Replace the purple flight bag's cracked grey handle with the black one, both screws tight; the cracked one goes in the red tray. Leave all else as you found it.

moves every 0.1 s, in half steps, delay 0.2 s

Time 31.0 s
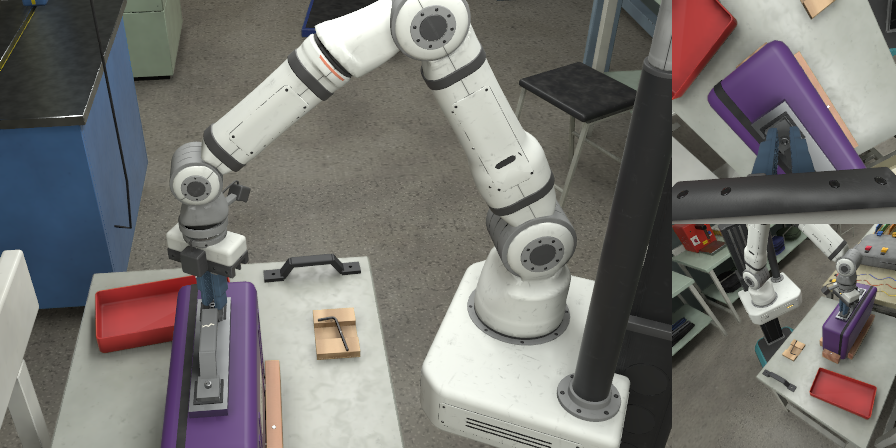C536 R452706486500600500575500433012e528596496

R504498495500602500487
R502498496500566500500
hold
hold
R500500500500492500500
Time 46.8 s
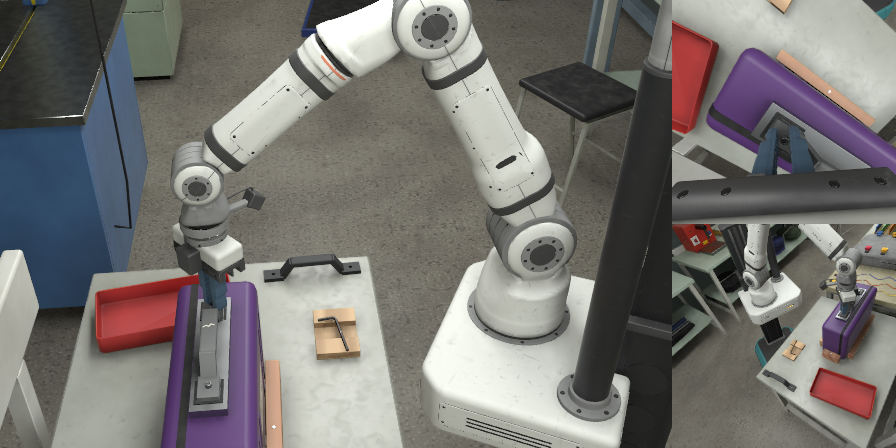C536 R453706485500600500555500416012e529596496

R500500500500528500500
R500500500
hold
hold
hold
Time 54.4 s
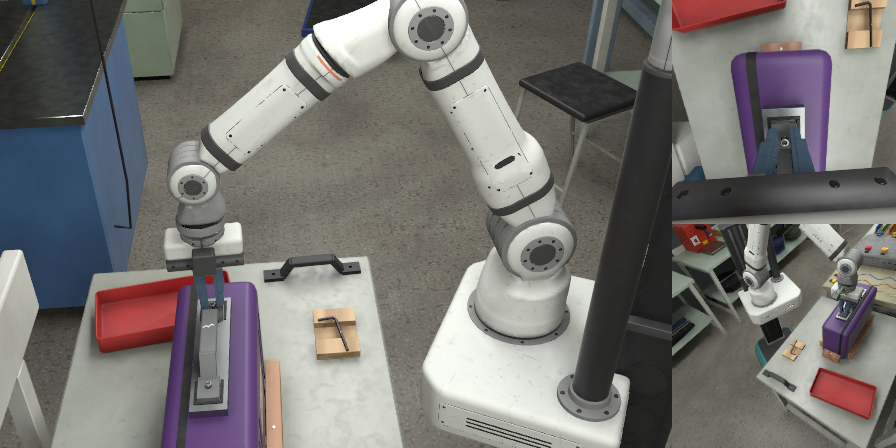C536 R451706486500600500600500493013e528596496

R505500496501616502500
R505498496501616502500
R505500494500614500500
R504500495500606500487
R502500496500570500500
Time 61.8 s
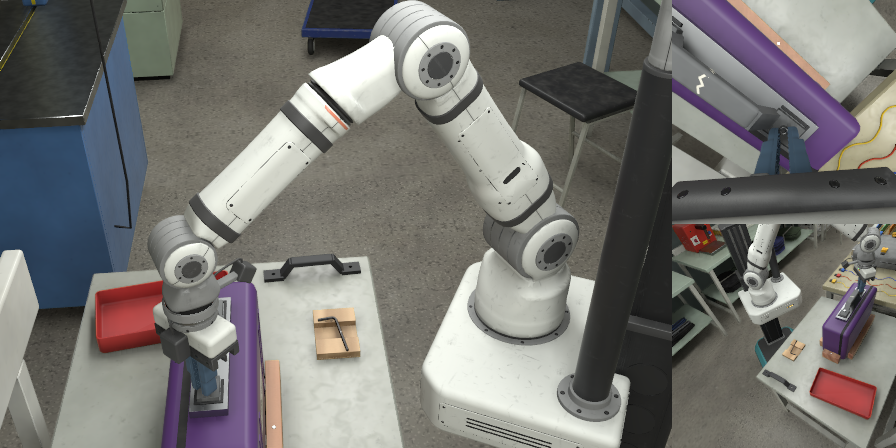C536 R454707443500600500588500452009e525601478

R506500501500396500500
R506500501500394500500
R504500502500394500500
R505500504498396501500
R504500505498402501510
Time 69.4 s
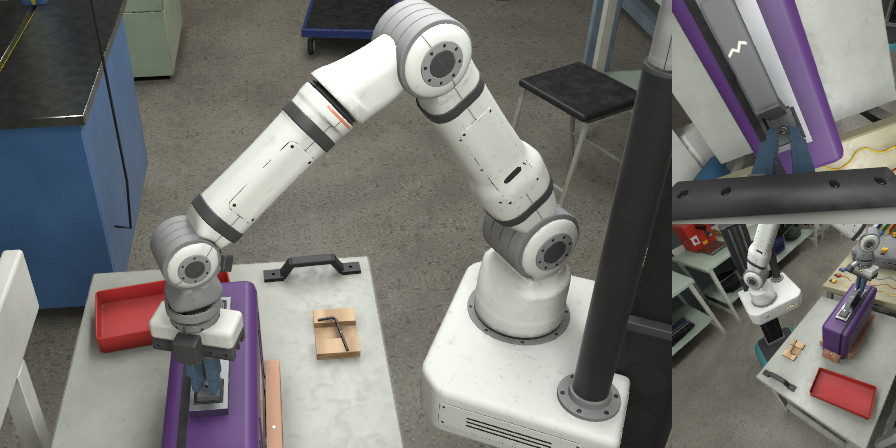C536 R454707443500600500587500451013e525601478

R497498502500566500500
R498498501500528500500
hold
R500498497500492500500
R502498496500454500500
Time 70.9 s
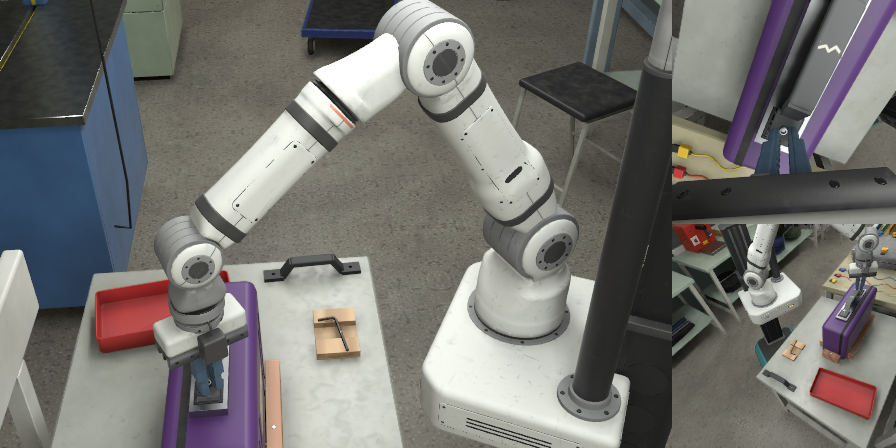C536 R456707443500600500571500570008e527600478

hold
hold
hold
hold
hold
hold
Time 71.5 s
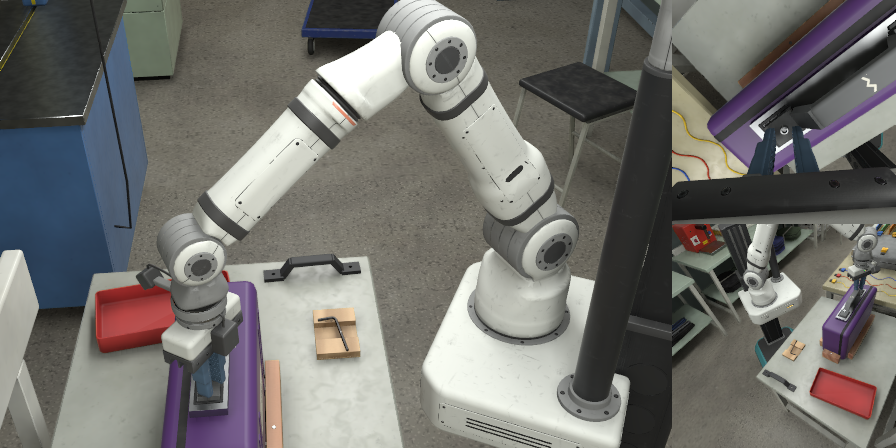C536 R456706443500600499547501588018e527599479

R500500500500508500500
R499500498502544499500
R496500495502586499500
R494500495500608500500
R495500496500614500500
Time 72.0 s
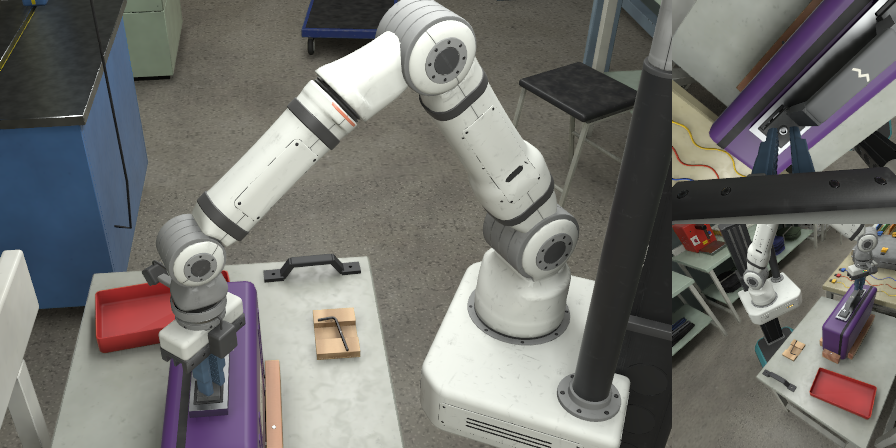C536 R456707443500600500578500563012e527600478

R494500499500614500500
R494500499500614500500
R493500500500614500500
R494500502500614500500
R494500502502614499500
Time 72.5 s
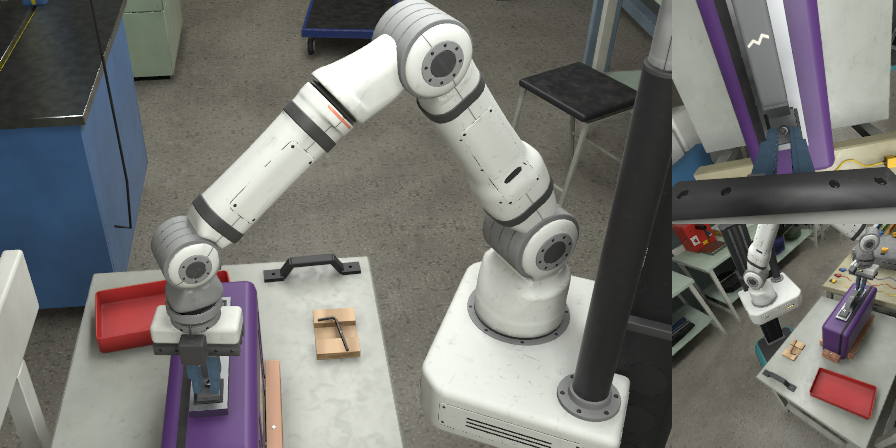C536 R454707443500600500597500477012e526600478

R495498504502606499487
R497498502500568500500
R498498501498528501500
hold
hold
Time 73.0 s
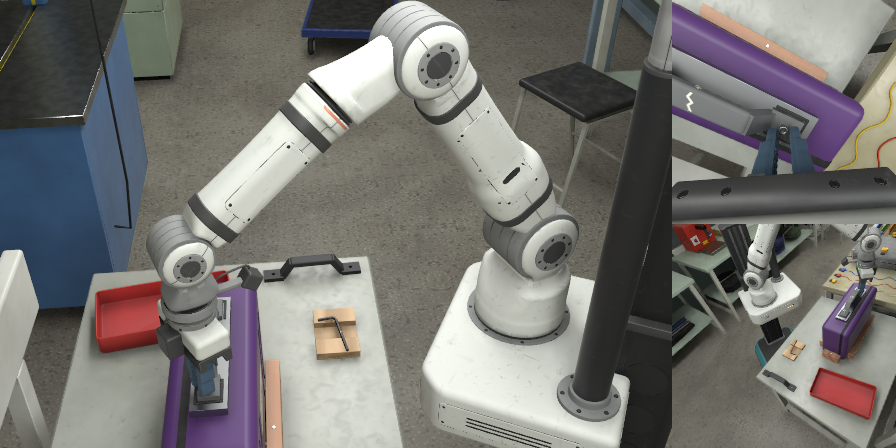C536 R453707443500600500559500419009e525601478

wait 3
R503500498500454500500
R505500496500408500500
R506500495500386500500
R508500497500384500500
R507500500500384500500
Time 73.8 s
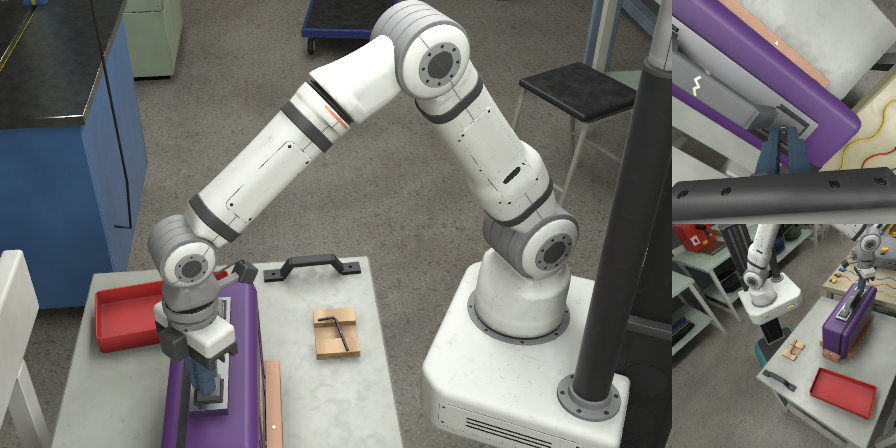C536 R454707443500600500586500449008e525601478

R507500500500384500500
R507500502500384500500
R505500504498384501500
R505500504498384501500
R504500505500392500510
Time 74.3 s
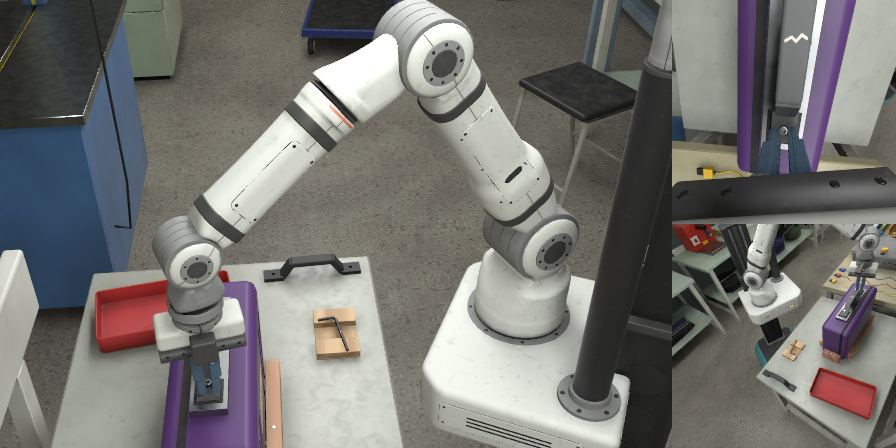C536 R456706443500600500583500556008e527600478

R502500503500430500504
R500500500500472500500
hold
R500500500500508500500
R499500498500548500500
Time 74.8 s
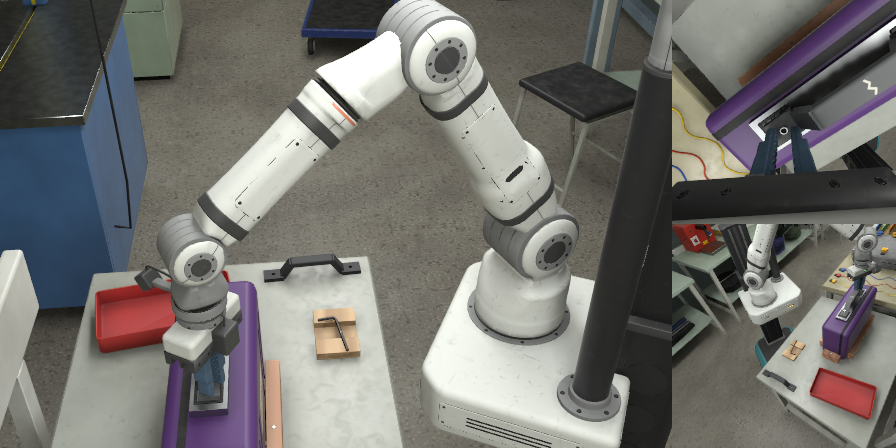C536 R456707443500600500544500590014e527600479

R498498497500590500500
R495498496500612500500
R495500496500618500500
R493500498502620499500
R493500498502618499500
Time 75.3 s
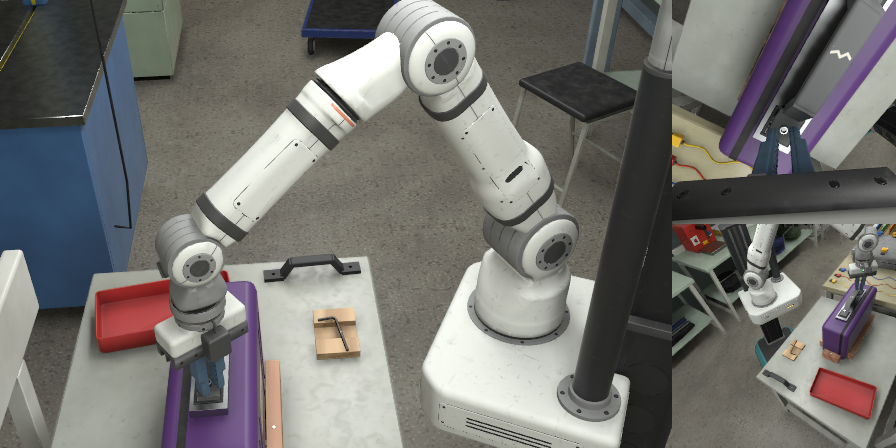C536 R456706443500600499588501547012e527600478

R493500500500618500500
R494500502500618500500
R494500505500620500500
R495500504500612500488
R497500502500572500500
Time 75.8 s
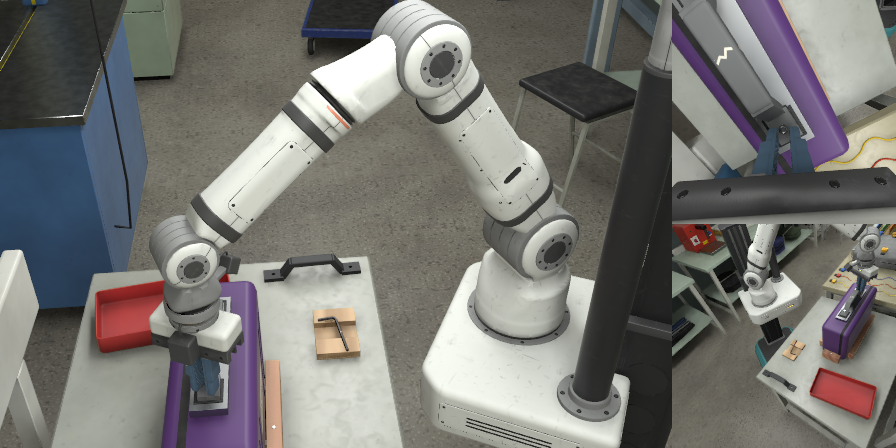C536 R454706443500600500585500447012e525601478

hold
R500498500500504500500
R502498499500492500500
R503498498500452500500
R505498496500408500500
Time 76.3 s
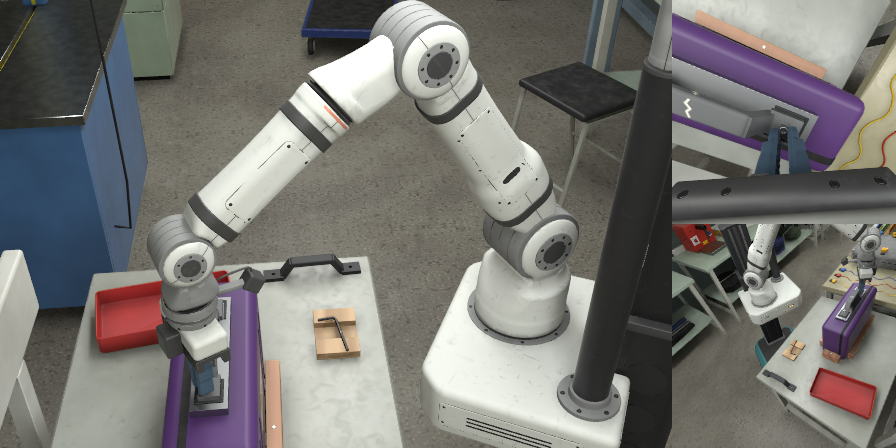C536 R453707443500600500555500417008e525601478

R506498495500384500500
R506498498500380500500
R507498500500380500500
R506498501498378501500
R507498502498378501500
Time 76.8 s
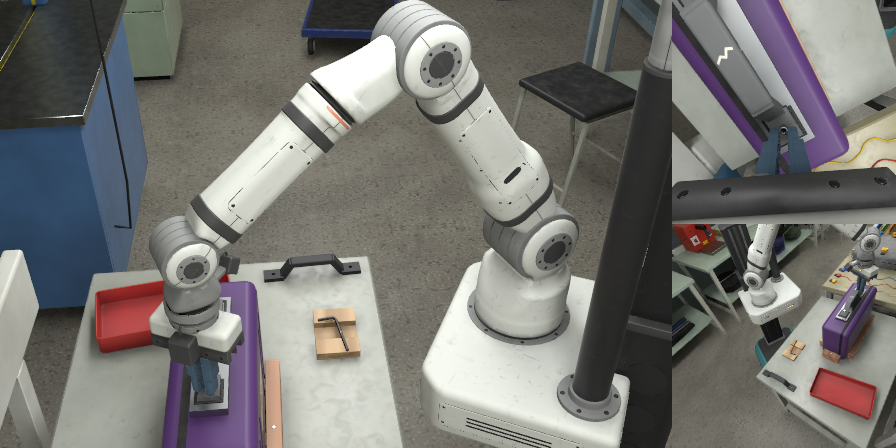C536 R455707443500600500600500497008e526600478

R505498504500380500500
R506498505500380500500
R504498505500386500510
R502498503500426500504
R501498502500470500500
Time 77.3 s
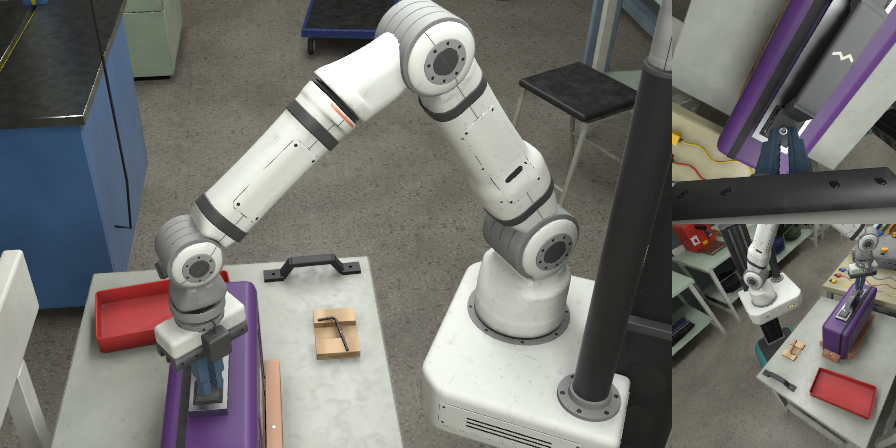C536 R456707443500600500559500581008e527600479

hold
R500500500500506500500
R499500498500542500500
R496500495500580500500
R496500495500600500500
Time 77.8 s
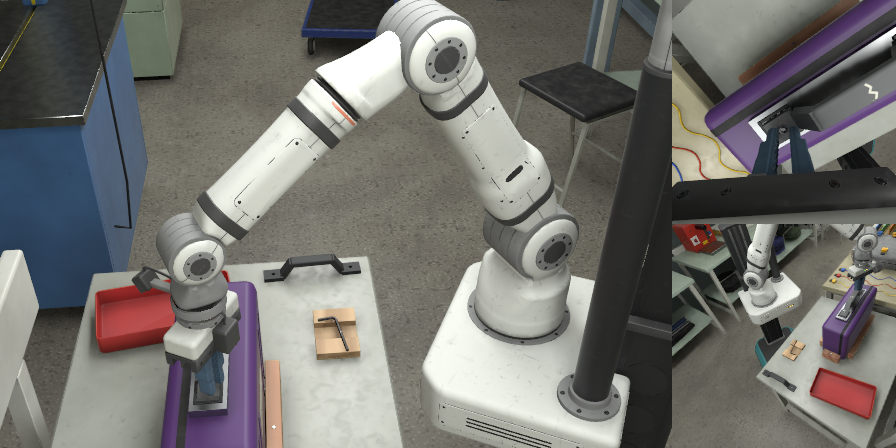C536 R456706444500600500543500590012e527600479

R495500496500602500500
R495500496502604499500
R494500499502604499500
R494500499500604500500
R496500501500604500500
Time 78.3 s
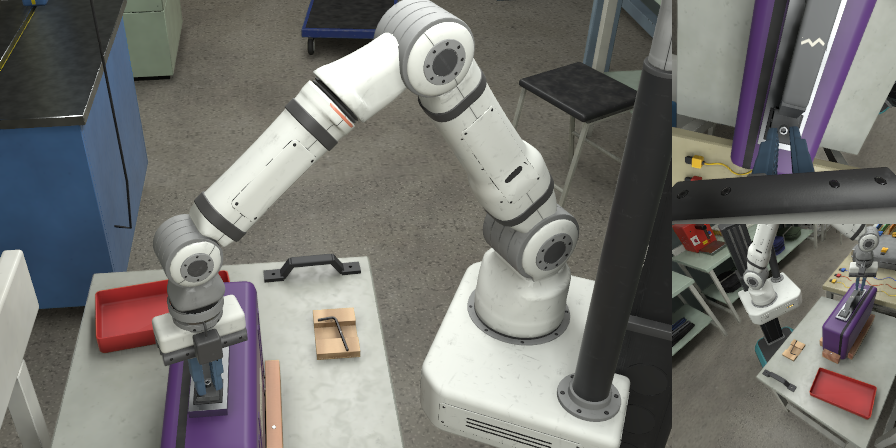C536 R455706443500600500597500524012e526600478

R494500502500604500500
R494500502502604499500
R495500504502604499500
R498500504500596500488
R498500504500562500500
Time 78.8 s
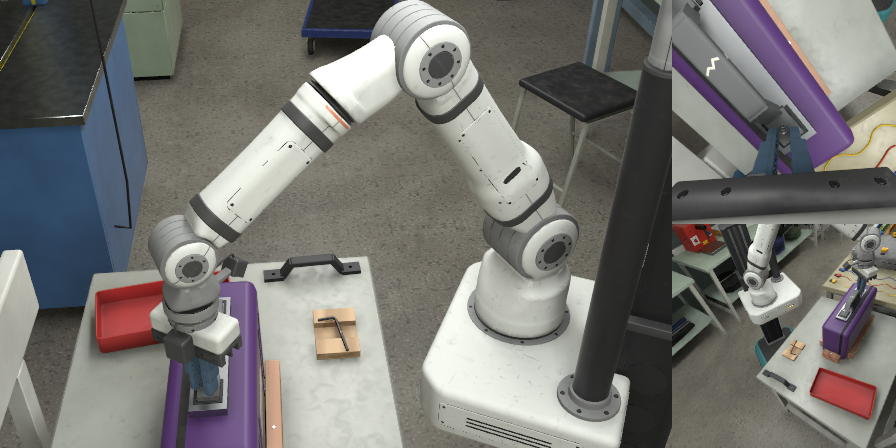C536 R454706443500600500578500437012e525601478

R498498501500526500500
hold
hold
hold
R500498497500456500500
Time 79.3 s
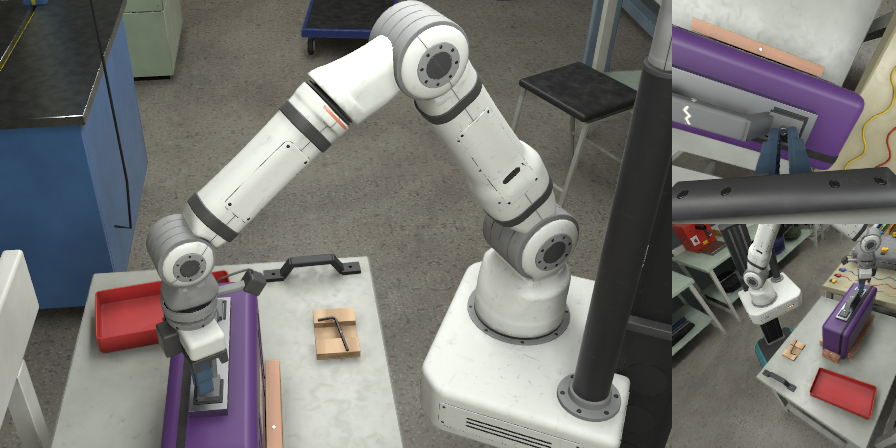C536 R453707444500600500549500413008e525601478

R504498495498414501500
R505498496498394501500
R508498497498394501500
R508498497500394500500
R507498500500394500500
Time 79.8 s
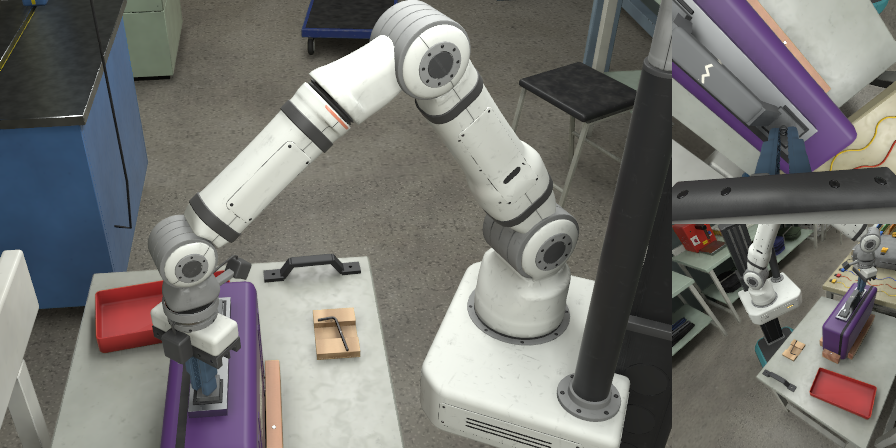C536 R454707443500600499593500462008e525601478

R507498500500394500500
R507498502500394500500
R507498502500394500500
R505498504498394501500
R505498504498392501500
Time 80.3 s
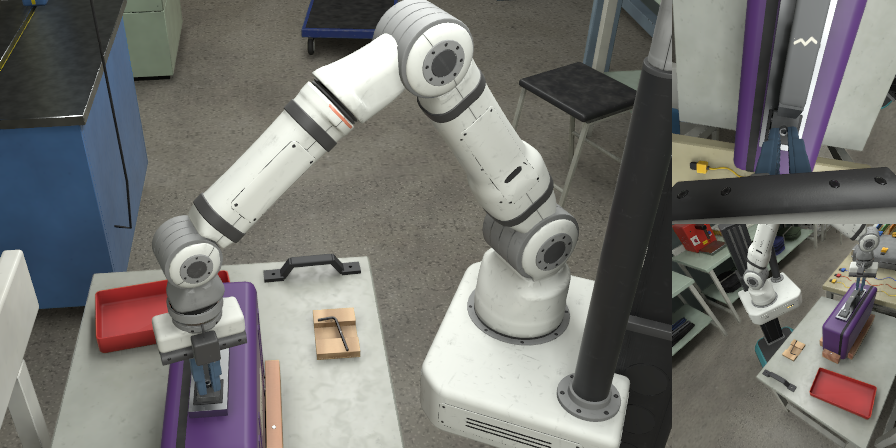C536 R456707443500600500585500553008e526600478

R504498505500400500510
R502498503500436500504
R501498502500474500500
hold
R500500500500508500500
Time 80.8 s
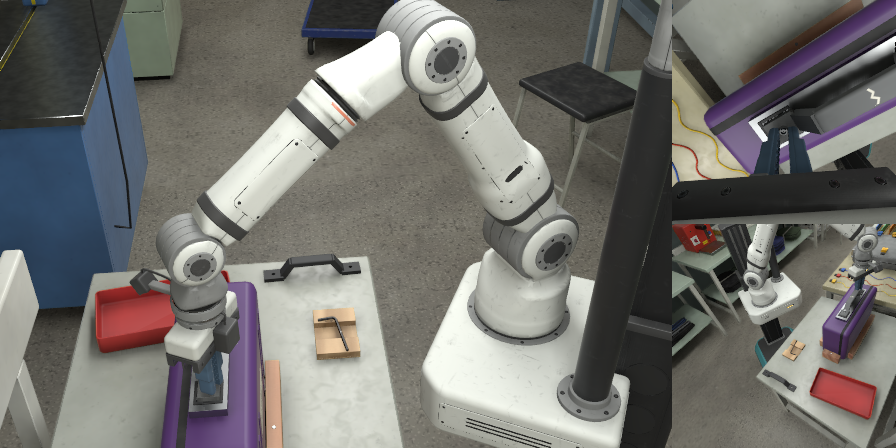C536 R456706444500600500534500594013e527599479

R499500498500548500500
R498500497500592500500
R496500495500616500500
R494500495502620499500
R495500496502622499500
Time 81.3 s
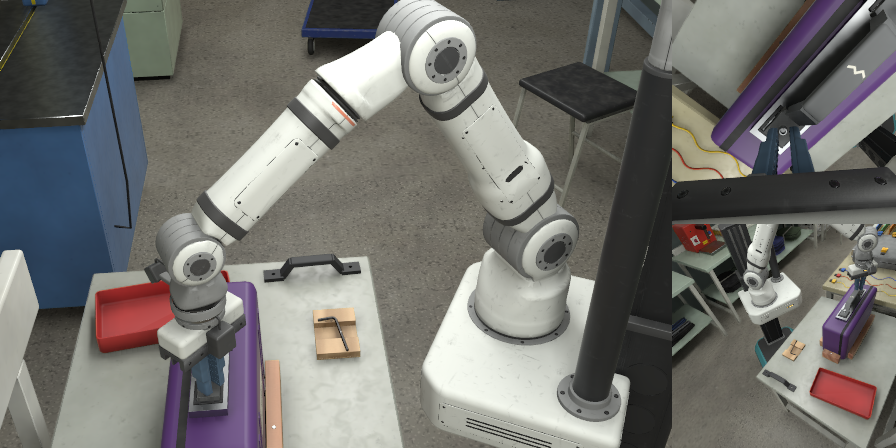C536 R456706443500600499577501564012e527600479

R493500498500622500500
R493500500500622500500
R494500502500620500500
R494500502502620499500
R495498504500622500500
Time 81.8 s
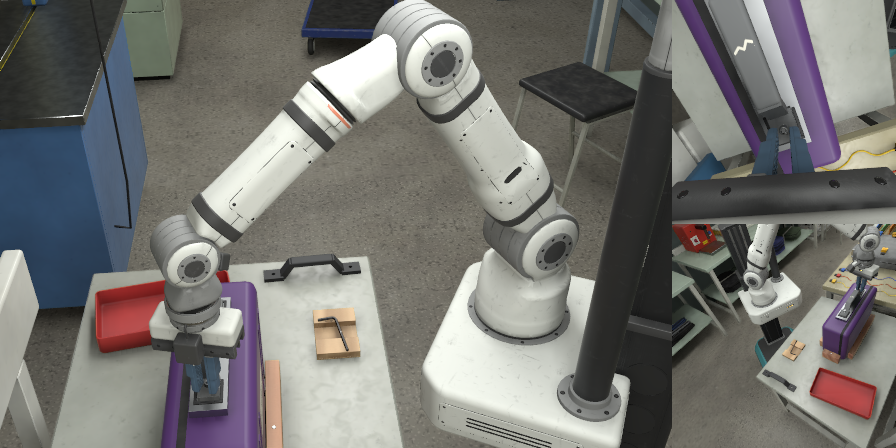C536 R454706443500600500593500463012e526601478

R495498506500622500500
R498500507500614500488
R498500504500574500500
hold
hold
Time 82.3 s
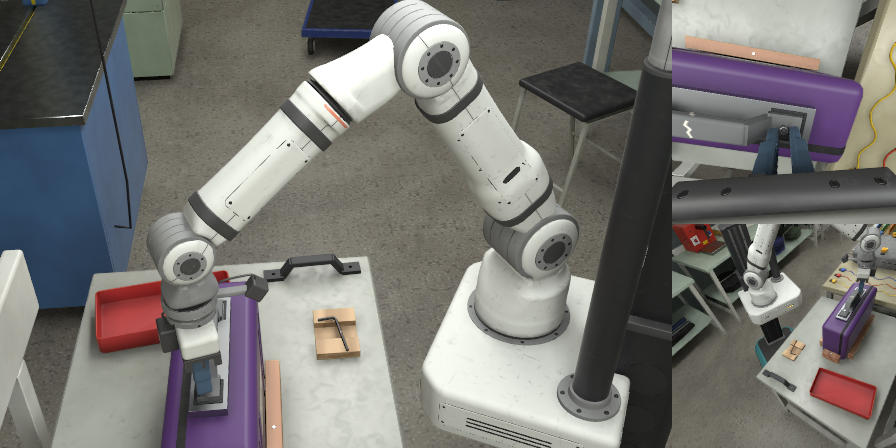C536 R453706444500600500523500403010e525601479

R500500500500492500500
R500500497500454500500
R502500496500412500500
R504500495500388500500
R506500495500384500500
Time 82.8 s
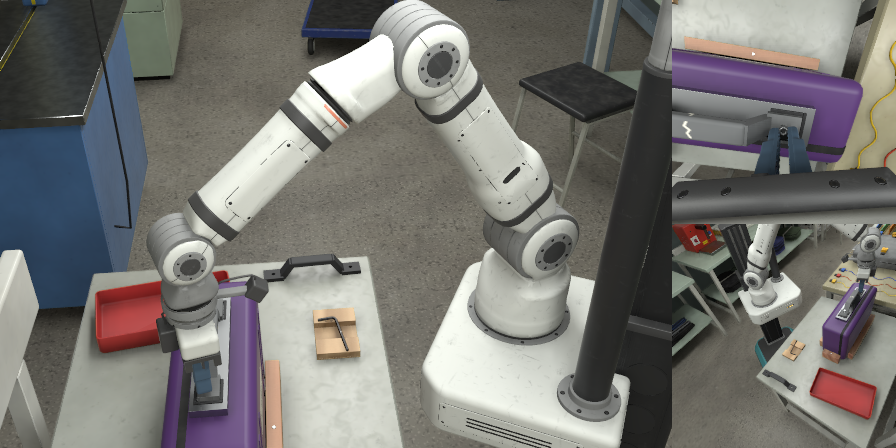C536 R453706444500600500550500413009e525601478

R506500495500384500500
R506500498500384500500
R507500500500384500500
R507500500498384501500
R507500502497384500500
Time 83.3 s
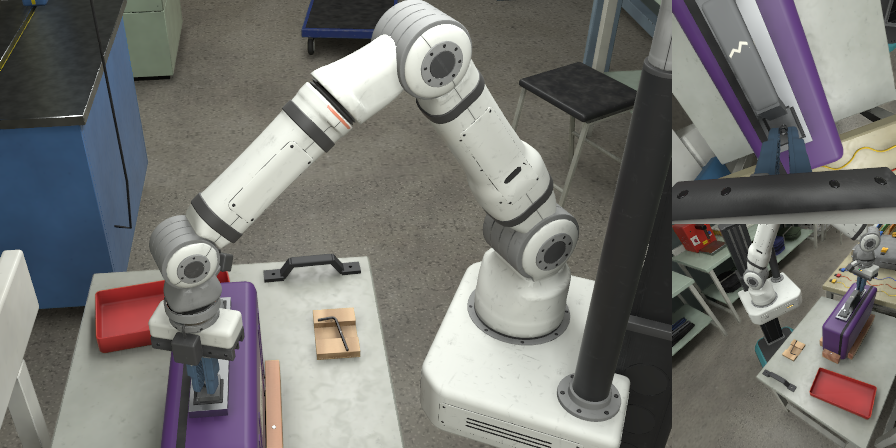C536 R455706443500600500600500498009e526600478

R507500502500384500500
R505500504500384500500
R504500505500384500500
R504500505500384500500
R502500506500392500510
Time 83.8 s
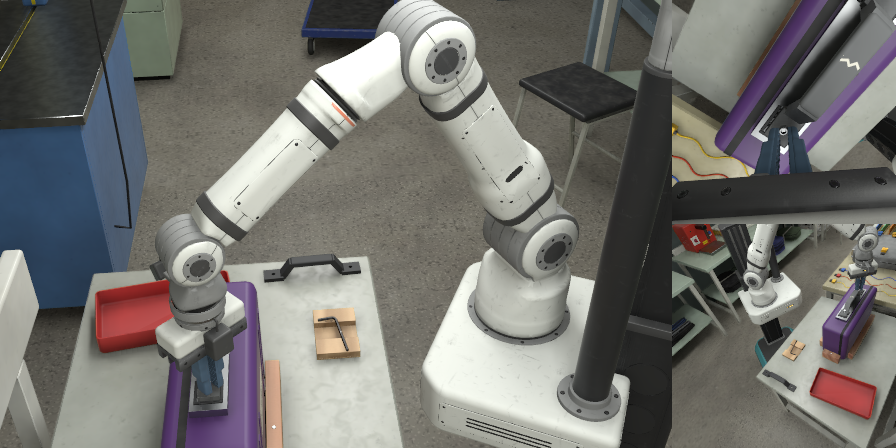C536 R456706443500600500553500585009e527600479

R501500504500430500504
R501500502500480500500
R499500498500542500500
R498498494500588500500
R498500494500610500500
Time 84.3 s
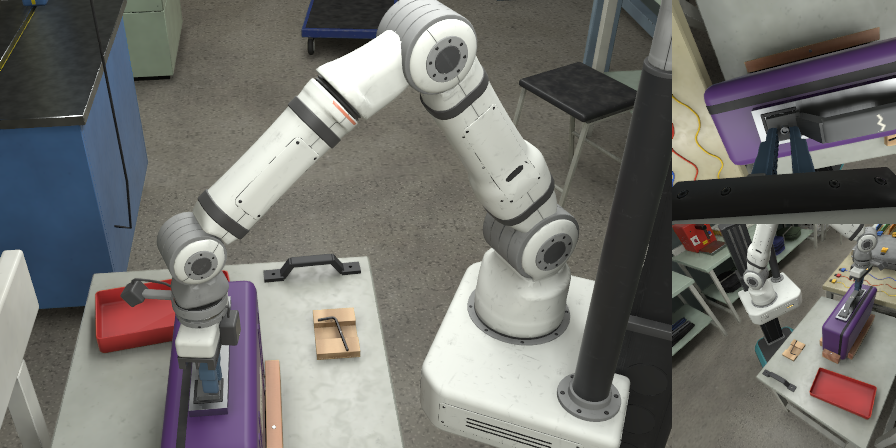C536 R456706444500600500525500597013e527599479

R498500494500616500500
R496500495500616500500
R494500495500616500500
R493500498500616500500
R494500499502616499500
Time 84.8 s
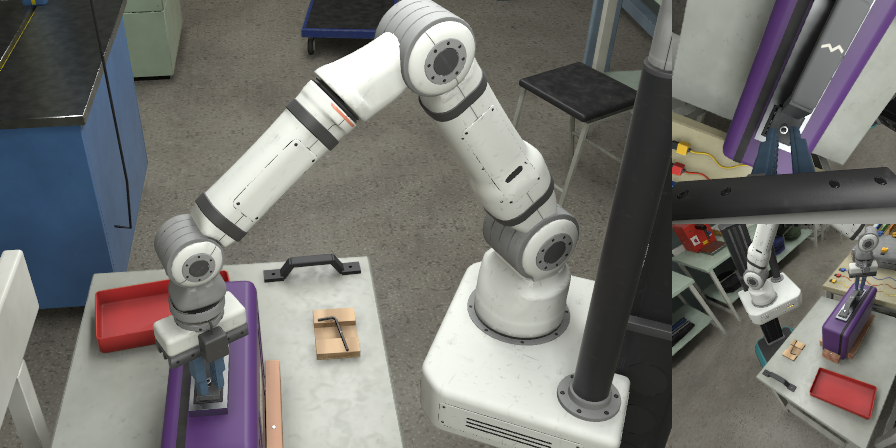C536 R455706443500600500592500539013e526600478

R494500502502616499500
R494500502500616500500
R494498502500616500500
R495498504500616500500
R496500505500616500500
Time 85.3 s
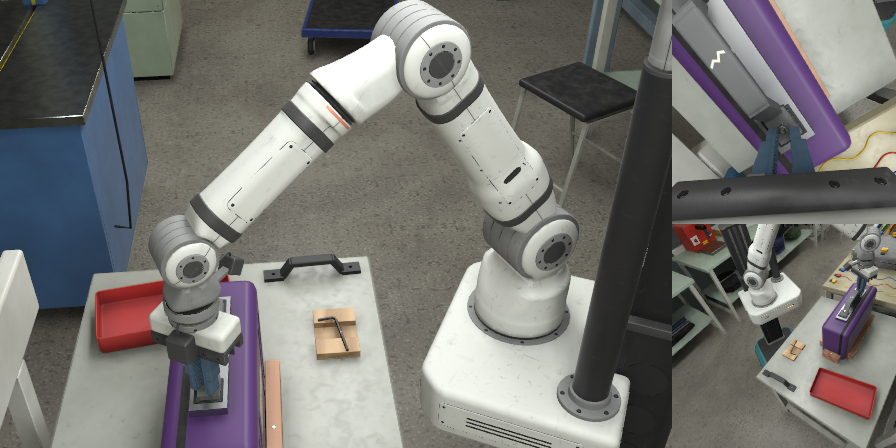C536 R454706443500600500574500433013e525601478

R498500507500608500487
R498500504500570500500
R500500500500528500500
hold
hold
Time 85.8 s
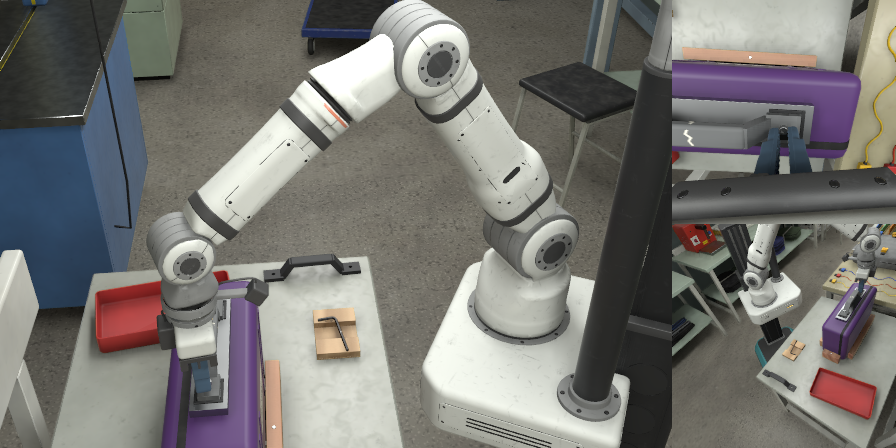C536 R453706444500600500521500402008e525601479

hold
R502500496499454498500
R502500493499408498500
R504500492500386500500
R505500494498384501500
R506500495498384501500
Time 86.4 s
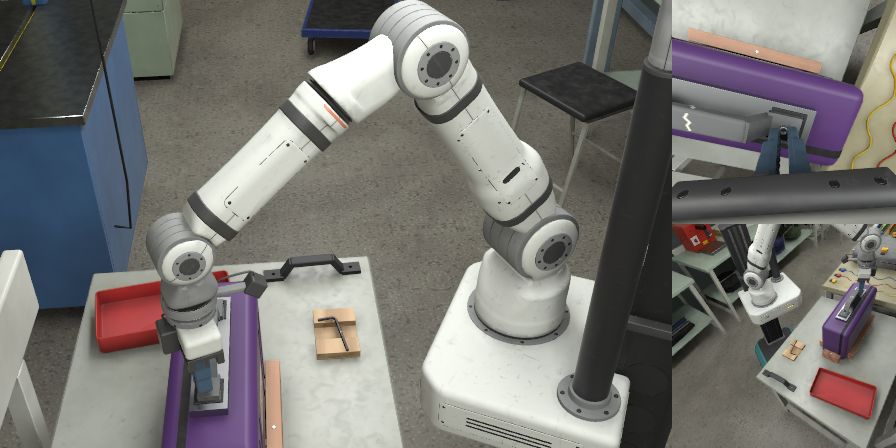C536 R453706444500600500558500419008e525601478

R506500498498384501500
R506500498500384500500
R507500500500384500500
R506500501500384500500
R507500502498384501500
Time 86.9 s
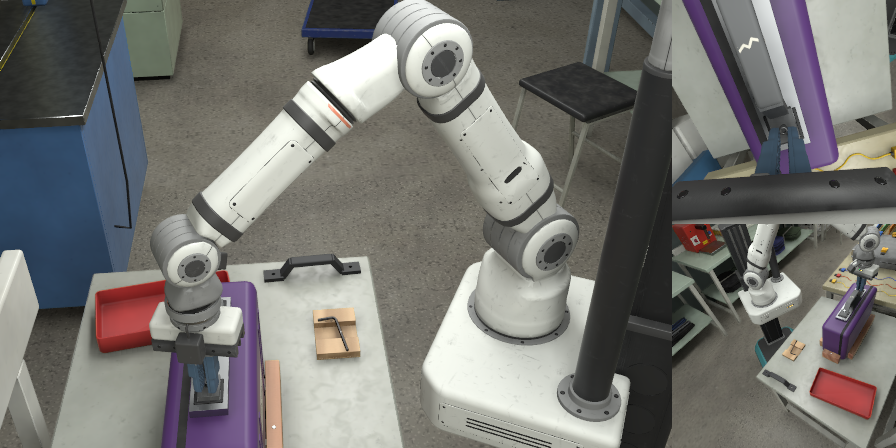C536 R455706443500600500600500508008e526600478

R505500504498384501500
R504500505500384500500
R502500506500384500500
R502500506500392500510
R500500503500430500504
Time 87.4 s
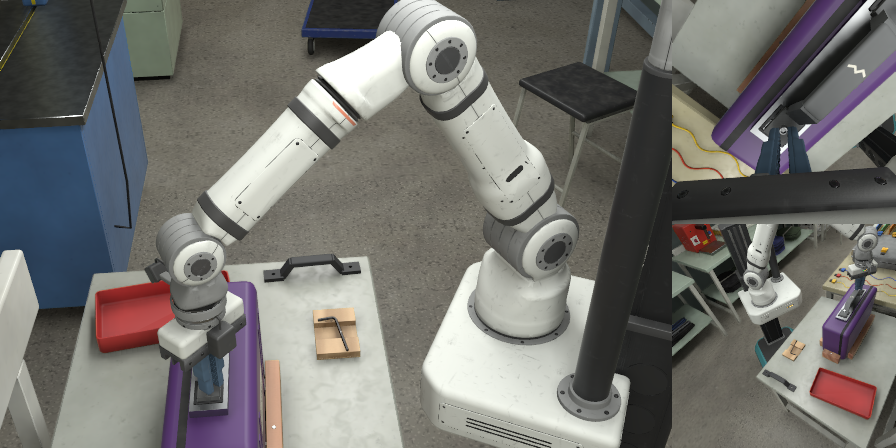C536 R456706444500600500544500590008e527599479

R500500500500472500500
hold
R500500500500508500500
R499498498500546500500
R499500496500588500500
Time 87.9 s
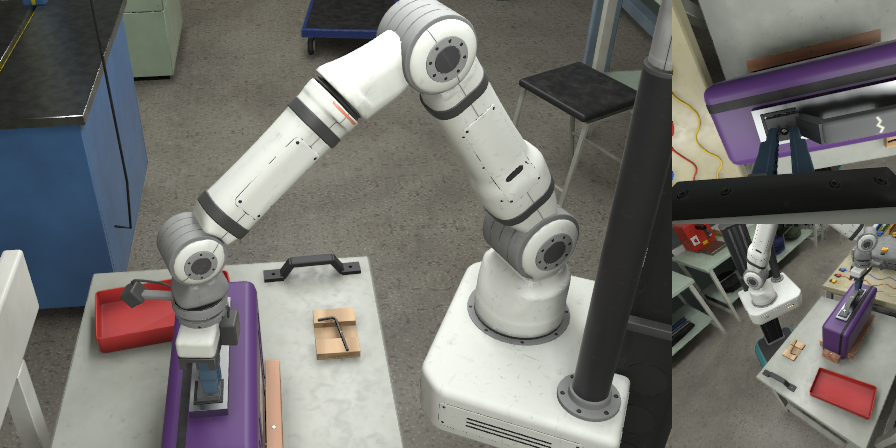C536 R456706444500600500506500600012e527599479

R498500494500610500500
R498500494500616500500
R495500496500616500500
R495500496500616500500
R493500498502616499500
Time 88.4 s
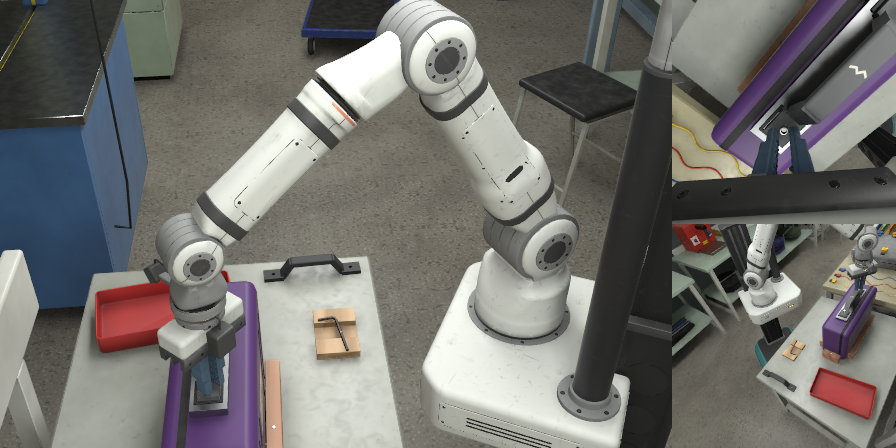C536 R456706443500600500576500565012e527600479

R494500499502616499500
R493500500500616500500
R494500502500616500500
R495500504500616500500
R495500504500616500500
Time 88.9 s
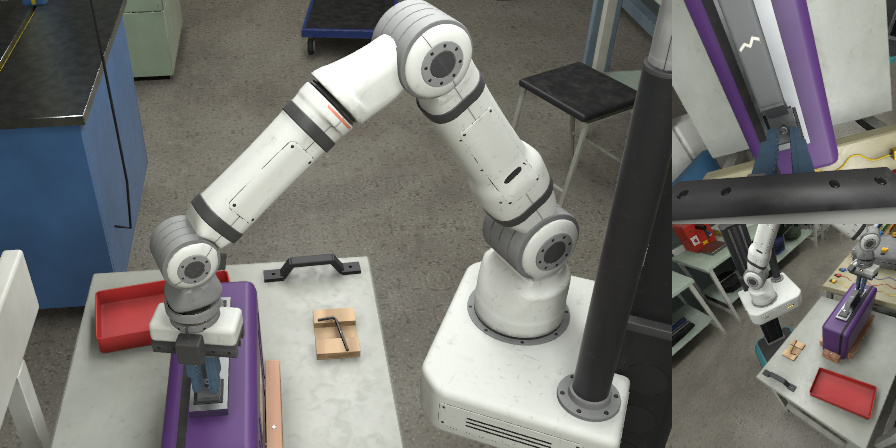C536 R454706443500600500591500459012e526601478

R496500505500616500500
R496500505500608500488
R498500504499570498500
R498498501500528500500
hold
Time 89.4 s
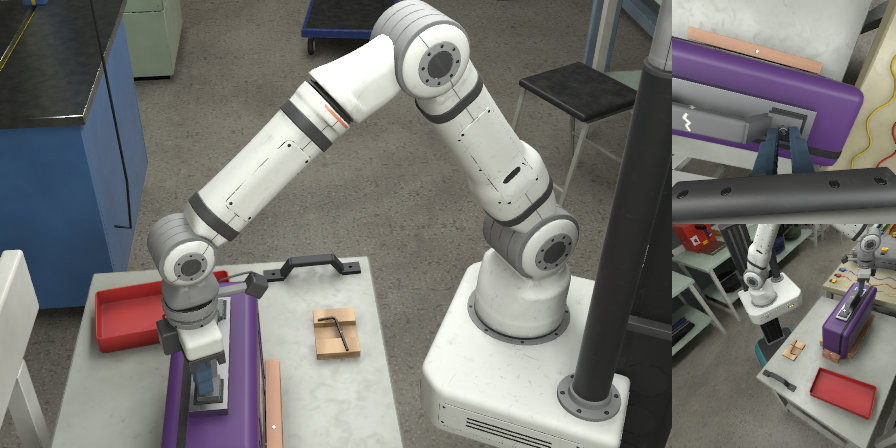C536 R453706444500600500526500404012e525601479

R502500499500500500500
R502500499
hold
hold
R500500500500492500500
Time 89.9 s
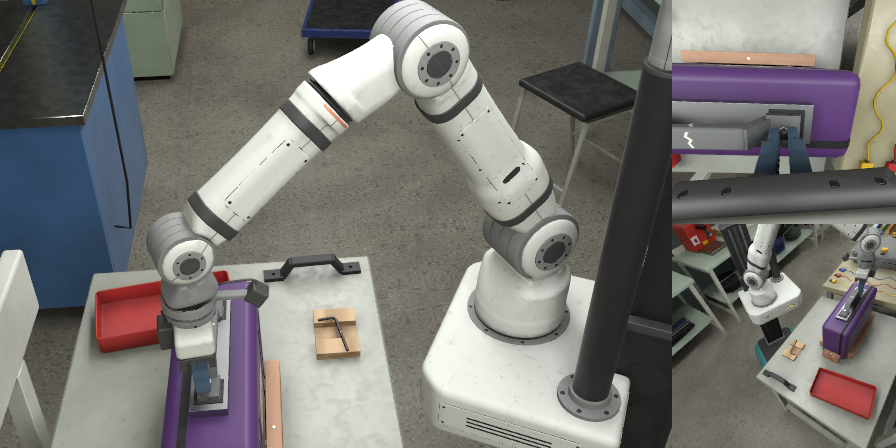C536 R453706444500600500521500402009e525601479

R500500497500454500500
R502500496500412500500
R504500495500390500500
R505500496500384500500
R505500496498384501500
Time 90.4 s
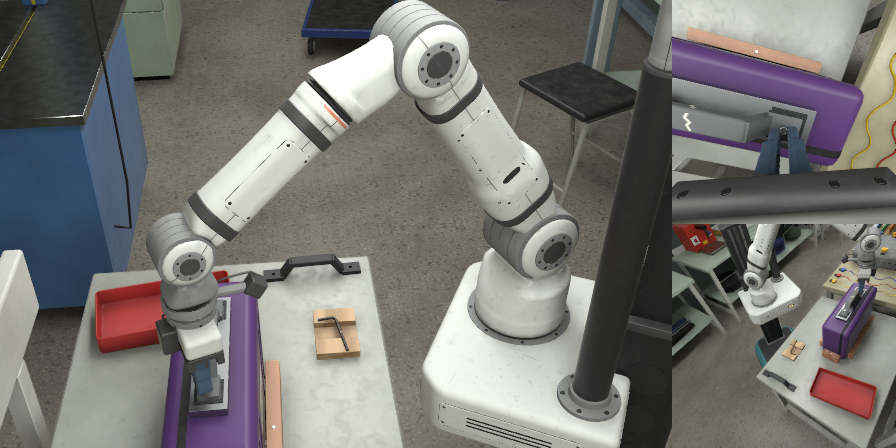C536 R453706443500600500558500419008e525601478

R506500498498384501500
R507500500500384500500
R506500501500384500500
R507500502498384501500
R505500504498384501500
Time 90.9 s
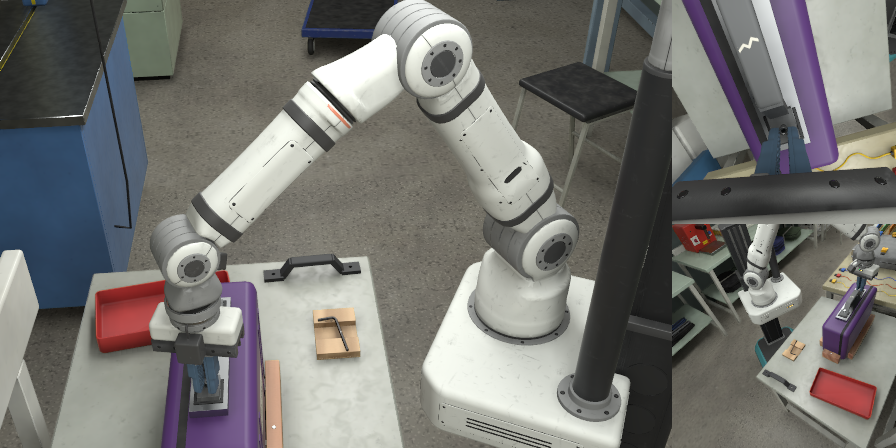C536 R455706443500600500598500518008e526600478

R504500505500384500500
R504500505500384500500
R502500506498384501500
R502500506498392501510
R501500504498430501504
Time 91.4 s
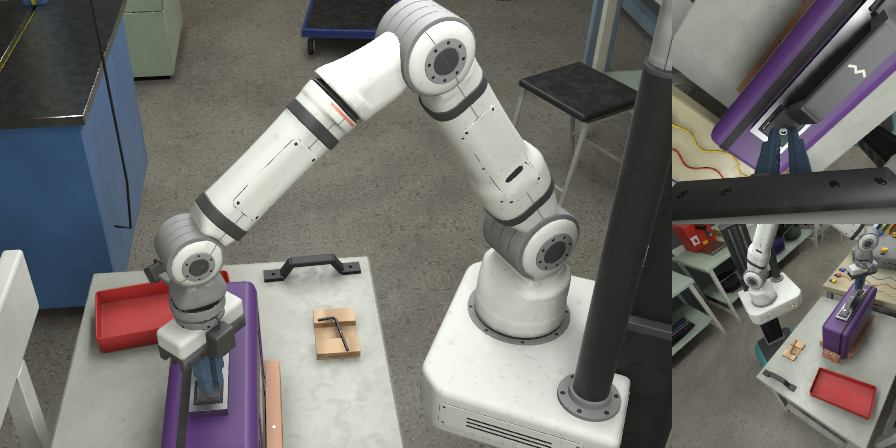C536 R456706444500600500544500590008e527600479

R500500503500472500500
hold
R500500500
hold
hold
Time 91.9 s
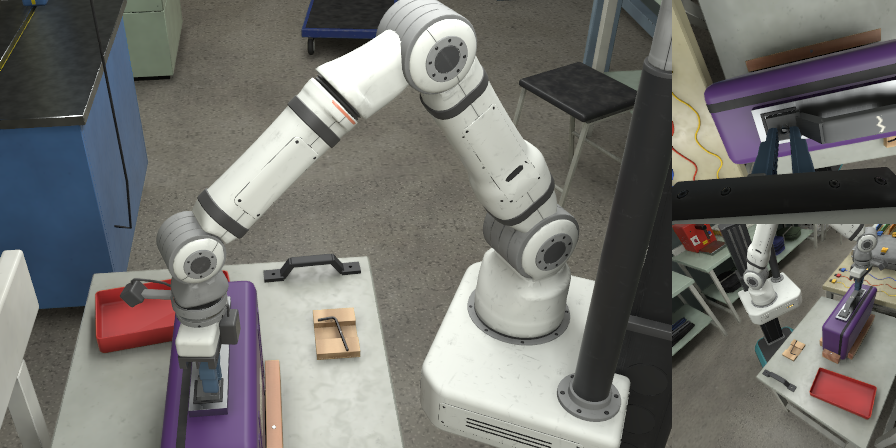C536 R456706444500600500504500600012e527599479

hold
R500498497500546500500
R498498494500590500500
R498500494500614500500
R496500495502616499500
R496500495502616499500
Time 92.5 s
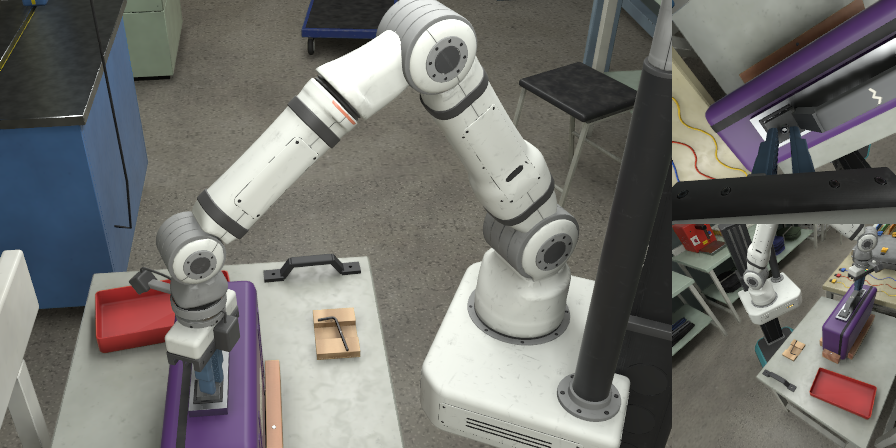C536 R456706443500600499552501585012e527600479

R494500495502616499500
R493500498500616500500
R494500499500616500500
R494500502500616500500
R494500502502616499500
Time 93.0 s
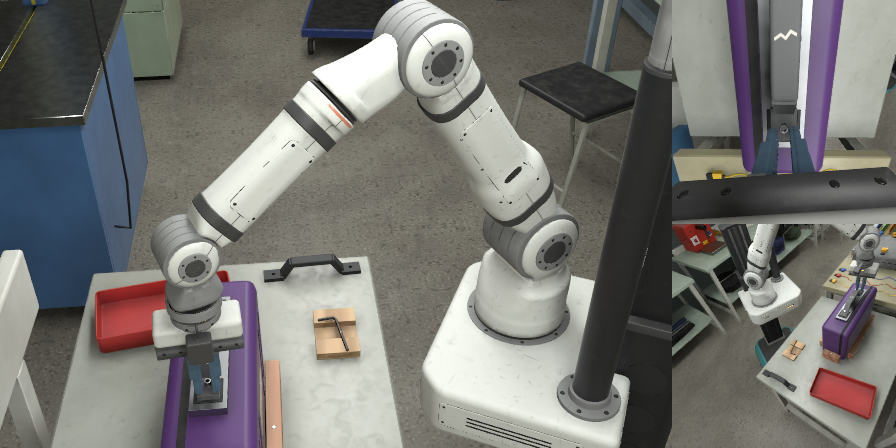C536 R455706443500600499599500488012e526600478

R494500502502616499500
R495500504502616499500
R496500505500616500500
R498500507500608500487
R498500504500570500500
